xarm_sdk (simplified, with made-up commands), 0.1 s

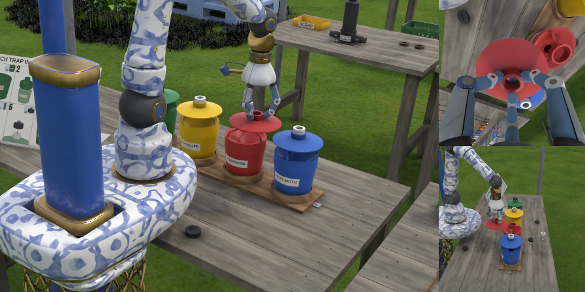R 376 -123 276, 0 0 -100, 100 -2 0, 33, tips 0 -24 144, 21 12 145, -21 13 145. Base. Camera -853 -854 875, 74 51 -44, 58 -81 4
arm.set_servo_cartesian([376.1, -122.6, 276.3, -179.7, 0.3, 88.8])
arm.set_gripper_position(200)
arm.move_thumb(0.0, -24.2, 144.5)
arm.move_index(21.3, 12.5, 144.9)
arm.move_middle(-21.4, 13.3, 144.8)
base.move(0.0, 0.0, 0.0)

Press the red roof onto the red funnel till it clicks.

arm.set_servo_cartesian([375.8, -122.5, 276.5, -179.8, 0.3, 88.8])
arm.set_gripper_position(111)
arm.move_thumb(0.0, 7.2, 125.3)
arm.move_index(-17.7, -10.3, 112.4)
arm.move_middle(16.9, -11.0, 112.8)
base.move(22.8, 5.3, -0.1)
